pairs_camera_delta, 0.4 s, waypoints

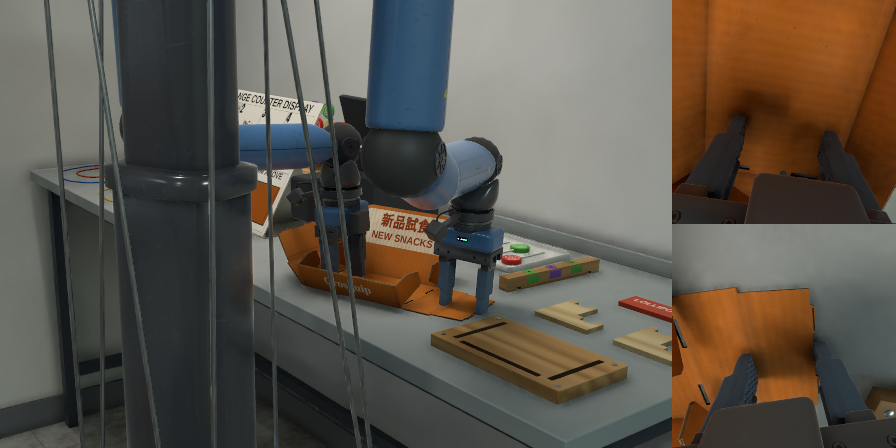R 201 121 1376, -4 96 28, 84 18 -51, 51. L 15 86 1503, 4 98 21, -59 20 -78, 65. Base. Camera 468, 0 -97 -25

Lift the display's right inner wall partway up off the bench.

R: position x=-3 y=-18 z=+2 rotation rx=+8.8 ry=+5.2 rz=+4.4 grip=-1 | L: position x=+0 y=+11 z=+3 rotation rx=-0.5 ry=+0.1 rz=-0.7 | base forward=+0 left=+1 turn_left=+0.0
